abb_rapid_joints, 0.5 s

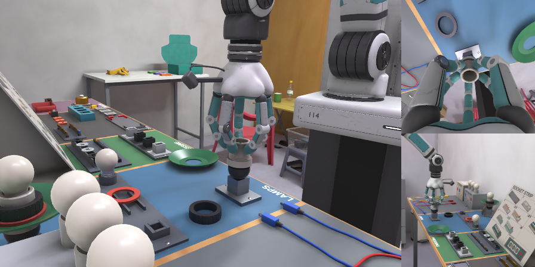R joints 10 7 126 0 46 166, 458 -66 110, 0 0 -100, -100 -8 0, 39, tips 0 -24 146, 26 -8 146, 17 24 146, -16 24 147, -23 -8 146. Torso joints 618. Camera 928 259 289, -71 -64 -28, -67 74 2
MoveAbsJ [9.6,6.9,126.5,0.1,46.5,166.0], vmax, fine, tool0;
g_MoveTo 39.3;
Set_thumb [0.0,-24.1,145.9];
Set_index [25.7,-8.0,146.1];
Set_middle [17.4,24.4,146.3];
Set_ring [-16.1,24.0,146.5];
Set_little [-23.4,-8.4,146.2];
Set_torso [618.5];

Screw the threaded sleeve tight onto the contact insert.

MoveAbsJ [9.7,6.7,126.7,-0.1,46.5,117.3], vmax, fine, tool0;
g_MoveTo 51.8;
Set_thumb [0.0,-32.0,145.9];
Set_index [31.2,-10.6,146.7];
Set_middle [20.2,28.3,147.1];
Set_ring [-20.2,27.5,146.1];
Set_little [-31.9,-10.4,146.2];
